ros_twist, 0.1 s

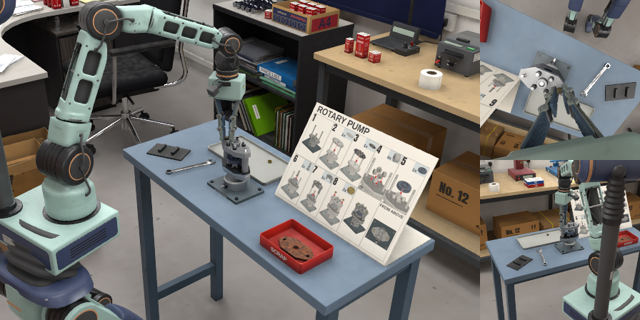R 482 -168 171, 0 0 -100, -41 91 0, 12. Base. Camera -782 -1147 981, 70 52 -49, 60 -80 2

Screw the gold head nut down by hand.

twist: {linear: {x: 0.000, y: 0.000, z: 0.000}, angular: {x: 0.00, y: 0.00, z: 0.00}}
gripper: {position: 0.007}
cmd_vel: {linear: {x: 0.000, y: 0.000}, angular: {z: 0.00}}
